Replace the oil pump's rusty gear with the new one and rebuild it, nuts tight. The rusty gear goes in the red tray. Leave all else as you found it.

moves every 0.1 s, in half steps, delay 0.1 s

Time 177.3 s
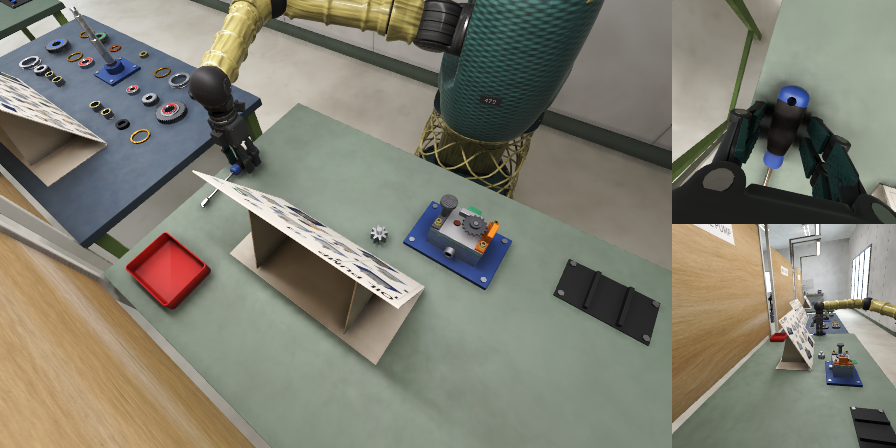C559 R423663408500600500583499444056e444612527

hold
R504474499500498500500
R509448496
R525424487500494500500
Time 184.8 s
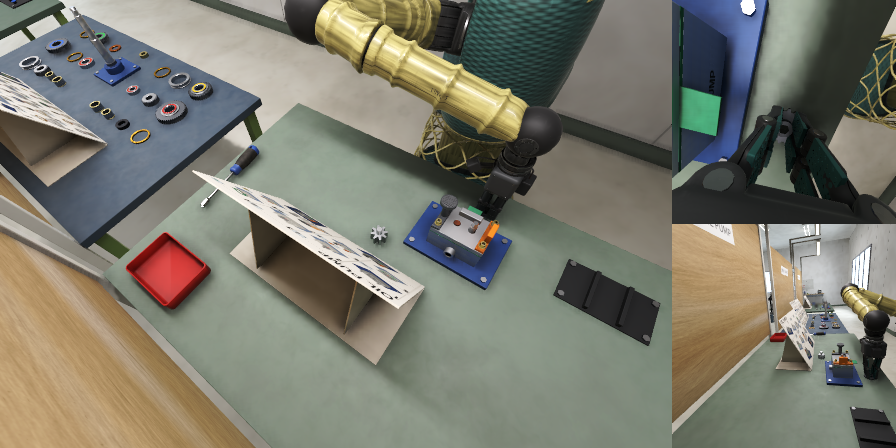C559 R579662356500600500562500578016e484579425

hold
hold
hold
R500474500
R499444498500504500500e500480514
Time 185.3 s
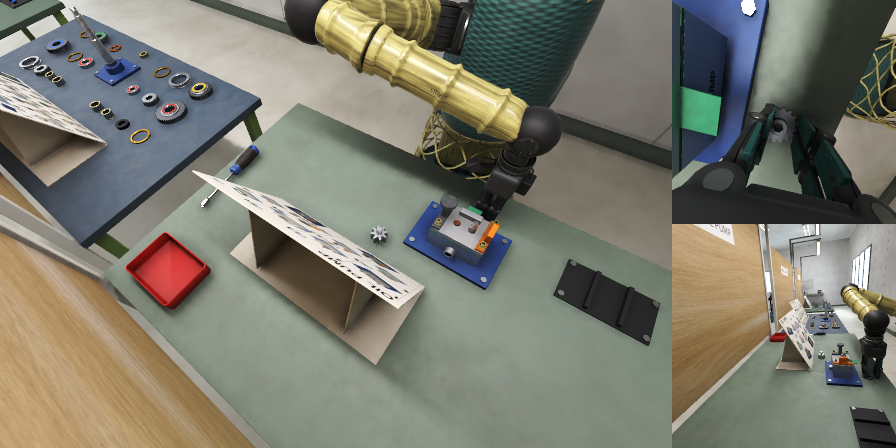C559 R579662356500600500562500578032e484579425

R492416496500512500500e502468523
R484402492502522499500e504458529
R472396485500536500500e506450535
R460402479501554502487e507450537
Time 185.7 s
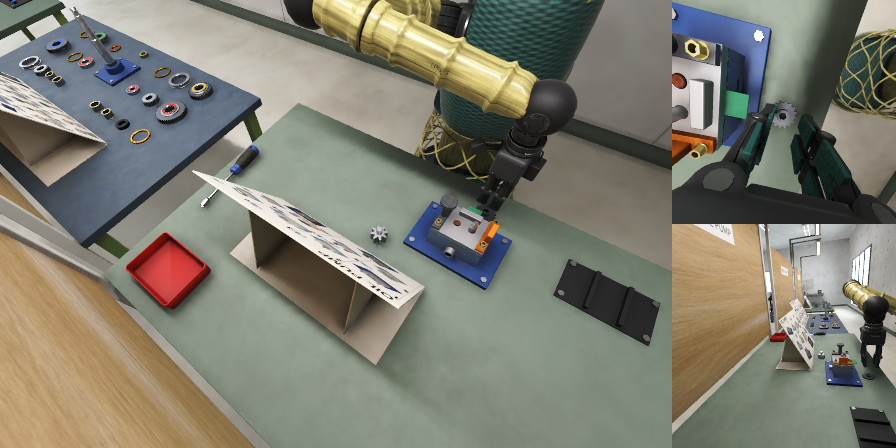C559 R577646355501600501569499572032e484572430

R445416471501574502500e507452537
R433434462500588500500e507456537
R426454459500596500500e509460533
R426472462500598500500e509468526
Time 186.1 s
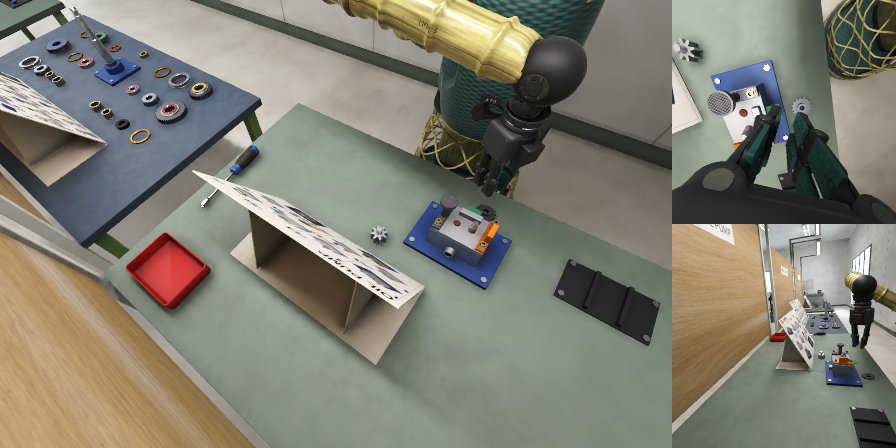C559 R566628349501600500596499528019e486562438

R428486461501598502500e510474520
R426496459501600502500e512478513
R426516459500598503500e510482507
R432534463498592501500e506490501
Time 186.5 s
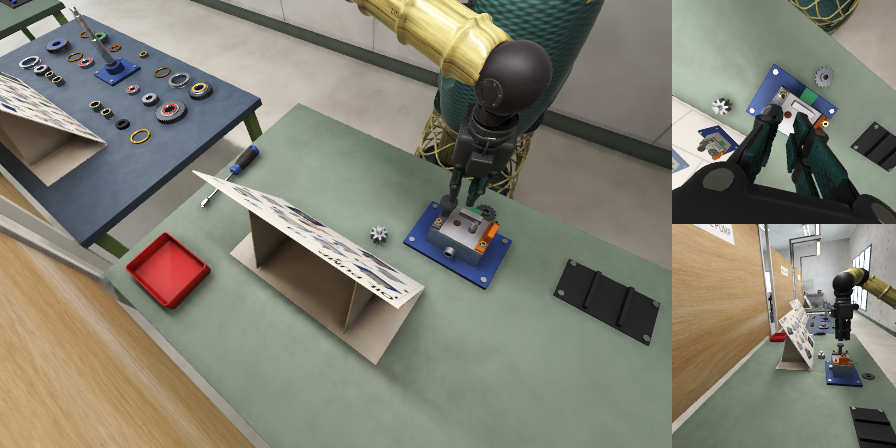C559 R550624340501600501589499455019e488556443

R453550475498564501500e502502496
R476554487498532501500e497510492
R493536497500512503500
hold
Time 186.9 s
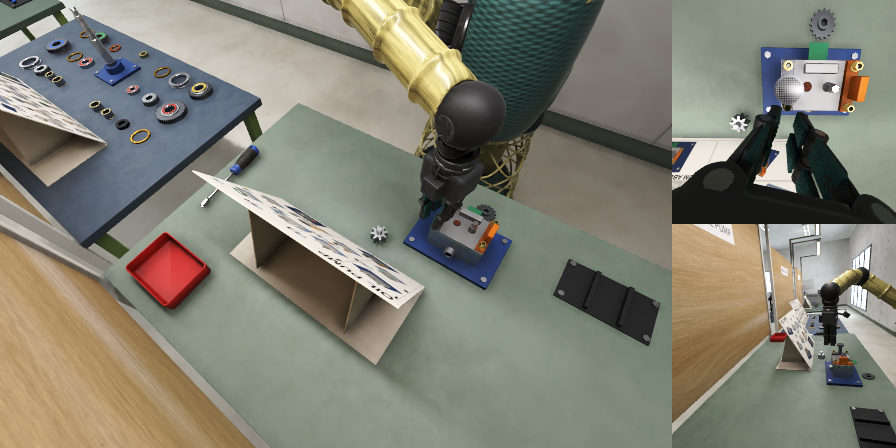C559 R539633334501600500558500418019e488556442

hold
hold
R500514500499504498500
R500528500499508498500
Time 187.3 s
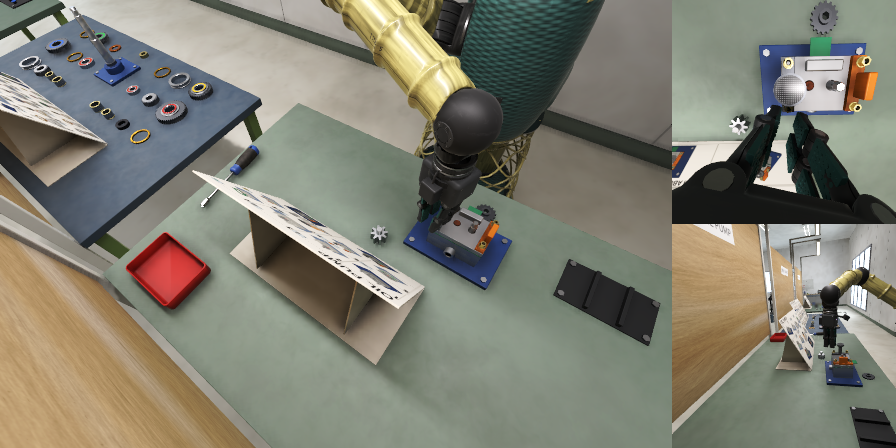C559 R539635335500600500556500417019e488556442

R500534500500508500500
R502530499
R503518500
hold
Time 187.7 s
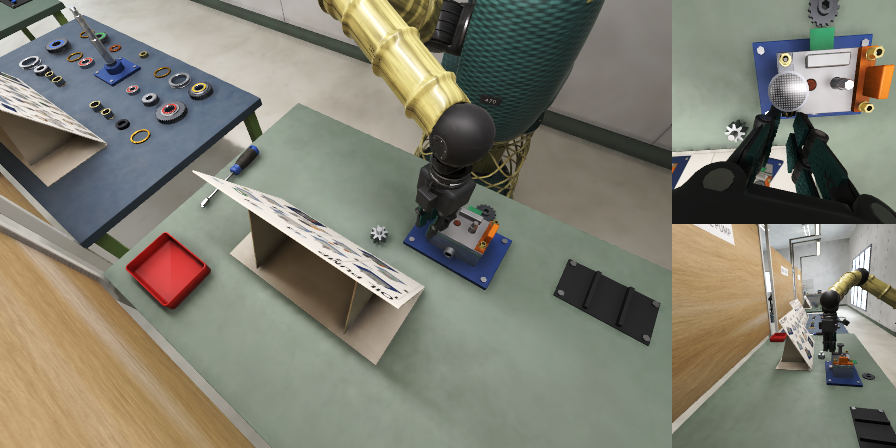C559 R539641334501600500552500415019e488557441

hold
R500498500500502500481
Re497504500
hold
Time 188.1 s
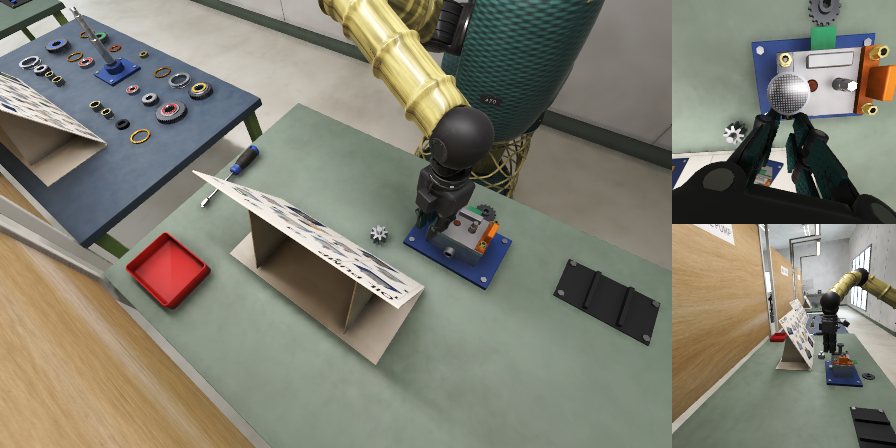C559 R539642335501600500552500414014e488557441

hold
hold
hold
R504500495500476500500
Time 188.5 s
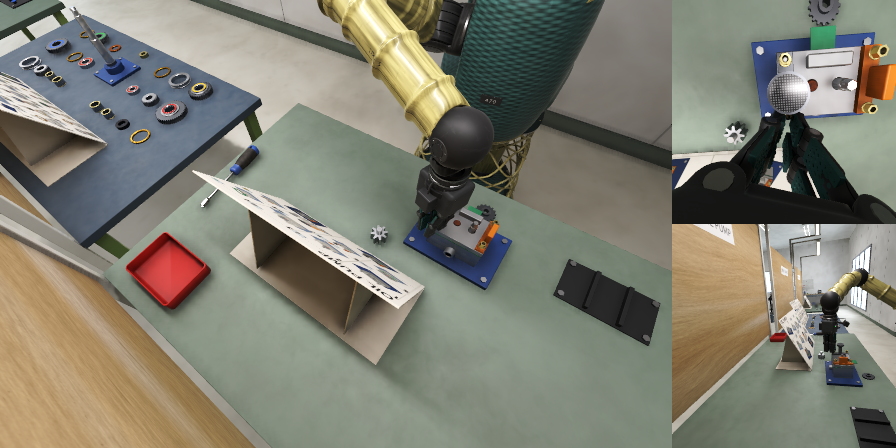C559 R539642335501600500552500414009e488558441

R507500493500450500500e487522489
R510500490500430500500e482532486
R510498490499422498500e482534486
R510496493499438498500e489524491
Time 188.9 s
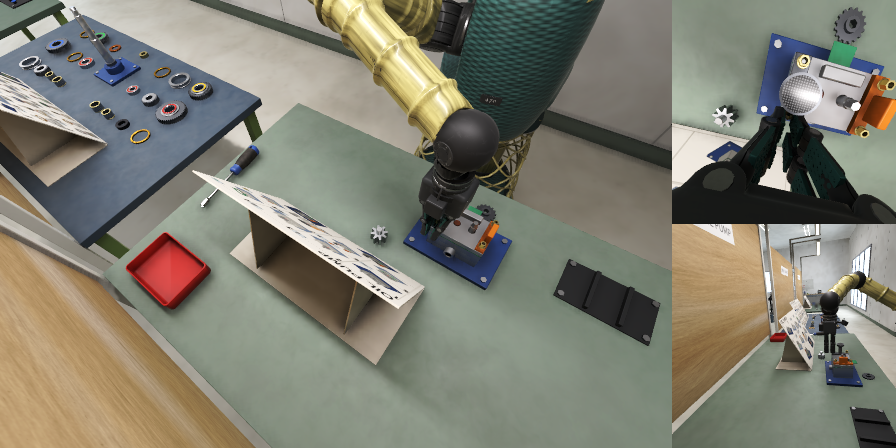C559 R540642333500600501581500441009e486562438

R507492495499464498500e493512497
R503494498498484501500e497504500
hold
R500500500500498500500
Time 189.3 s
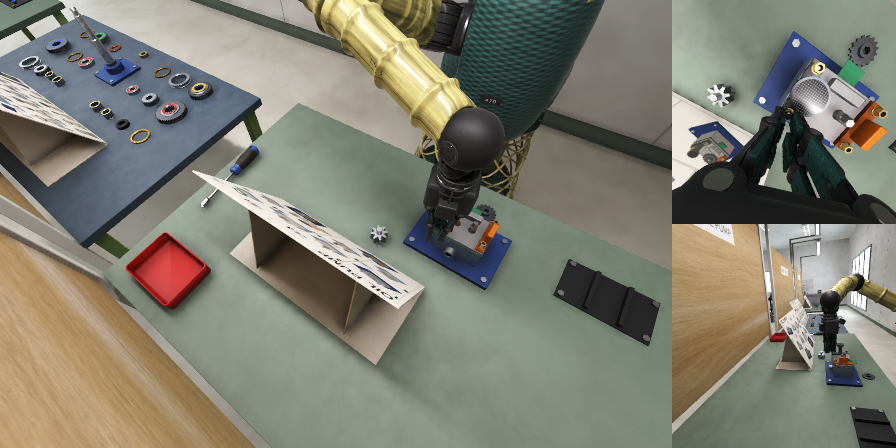C559 R541641332500600500593500463009e484565437

hold
hold
R501476502
R500450503
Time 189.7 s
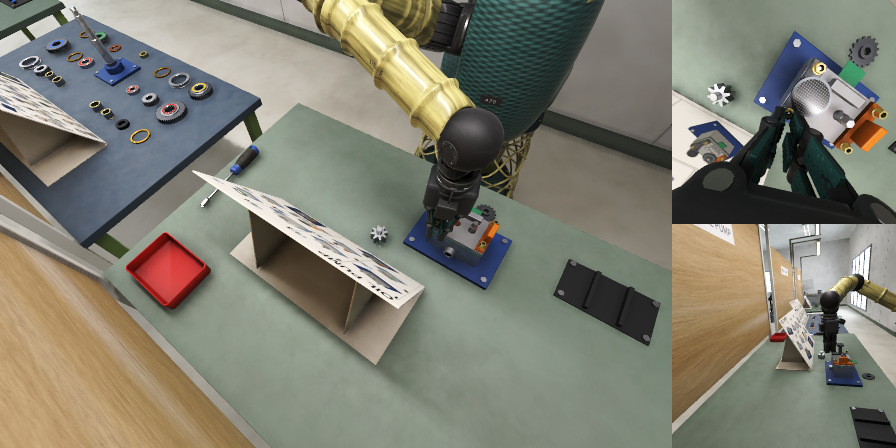C559 R541640332501600500593500463009e484565437

R494426512e504476522
R485418523e494476533
R467440546e477482554
R455474567e460494568
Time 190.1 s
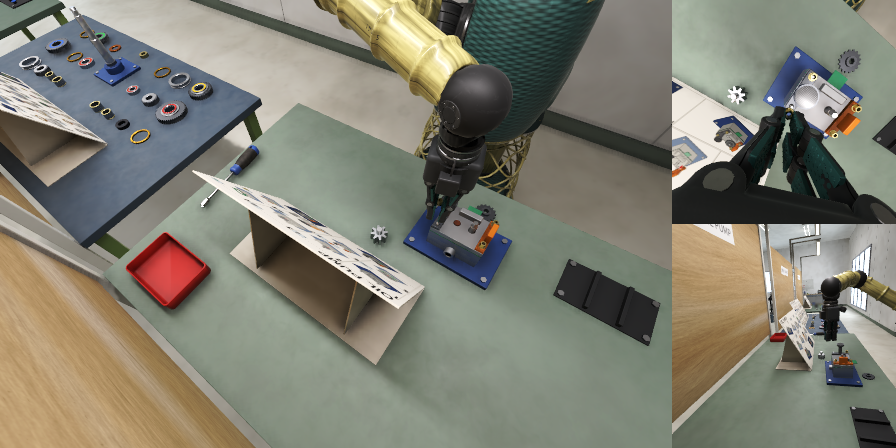C559 R538625336501600499593499463009e484560442

R451520569e452510567
R457556560e454522553
R470582544e461532531
R479594530e467536516
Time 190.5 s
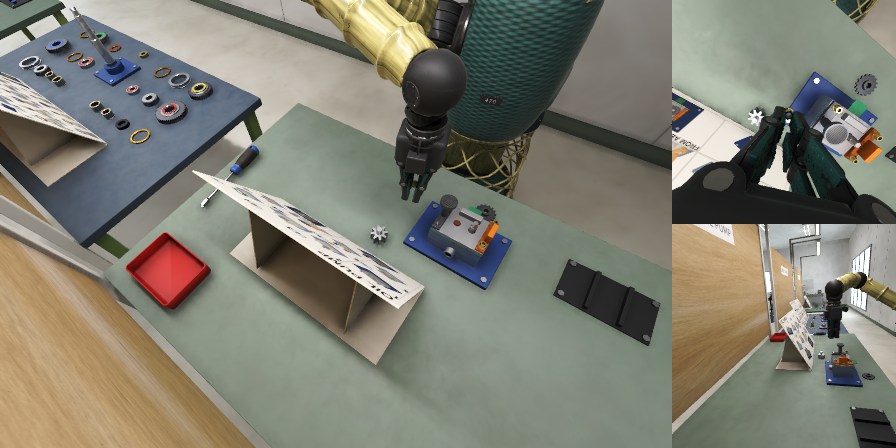C559 R529631350501600499593499463009e475562456

R487600519e474536501
R492598513e479534495
R496590508e485532489
R500578503e488530487
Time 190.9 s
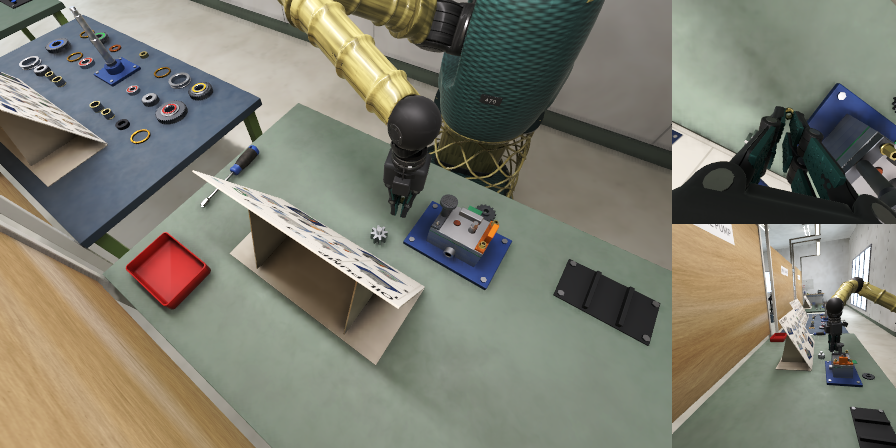C559 R526653354501600500593500463009e469569457

R501556502
R501534502
R501514502
hold
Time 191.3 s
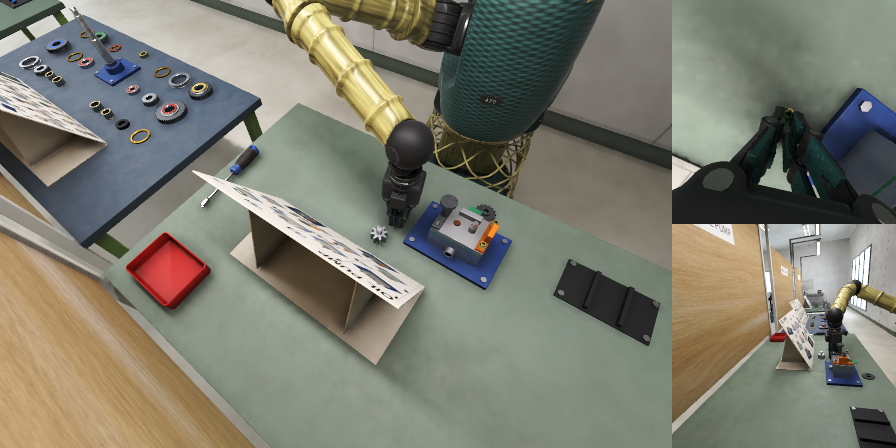C559 R526663354500600500593500463009e467574454

hold
R502500499500500500510
hold
hold
R500500500
